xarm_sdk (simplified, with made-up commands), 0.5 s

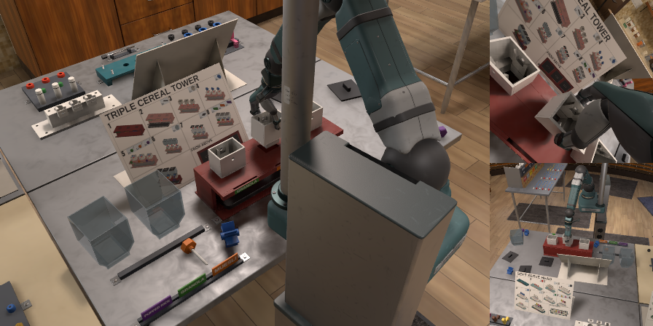R 218 516 997, 10 -27 -96, 6 96 -26, 57, tips 14 12 124, 21 84 126, 5 84 125. Base. Camera -562 -256 1811, 50 56 -66, 73 -69 -4
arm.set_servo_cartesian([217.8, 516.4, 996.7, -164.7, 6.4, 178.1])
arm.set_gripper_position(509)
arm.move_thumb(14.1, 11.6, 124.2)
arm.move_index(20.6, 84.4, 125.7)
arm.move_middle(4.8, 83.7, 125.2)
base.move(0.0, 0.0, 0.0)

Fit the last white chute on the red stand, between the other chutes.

arm.set_servo_cartesian([217.7, 516.5, 983.4, -165.1, 6.1, 177.1])
arm.set_gripper_position(373)
arm.move_thumb(16.1, 28.6, 122.2)
arm.move_index(20.7, 71.1, 124.7)
arm.move_middle(5.1, 74.6, 123.2)
base.move(-0.1, 0.0, 0.0)
